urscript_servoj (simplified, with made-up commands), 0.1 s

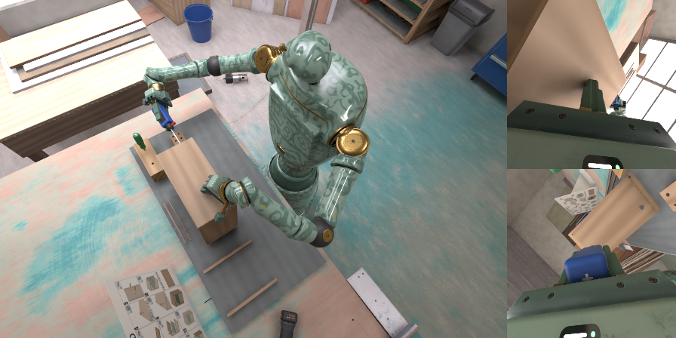R joints 39 51 -12 78 156 -93 73, 543 -316 249, 29 94 -17, -50 0 -86, 42. L joints 77 35 -49 103 104 -88 114, 558 73 305, 36 -62 -69, 34 -60 72, 0. Torso joints 311. Base. Camera 648 443 1183, -28 -35 -89, -83 56 4
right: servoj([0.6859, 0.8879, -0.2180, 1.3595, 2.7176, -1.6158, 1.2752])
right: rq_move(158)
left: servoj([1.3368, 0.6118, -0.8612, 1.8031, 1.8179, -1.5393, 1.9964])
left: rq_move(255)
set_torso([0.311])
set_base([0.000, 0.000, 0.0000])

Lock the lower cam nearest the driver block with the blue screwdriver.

right: servoj([0.7153, 0.8679, -0.2299, 1.2325, 2.7386, -1.7570, 1.3667])
right: rq_move(181)
left: servoj([1.3306, 0.6091, -0.8730, 1.7923, 1.8191, -1.5485, 1.9924])
left: rq_move(254)
set_base([0.000, 0.000, -0.0003])
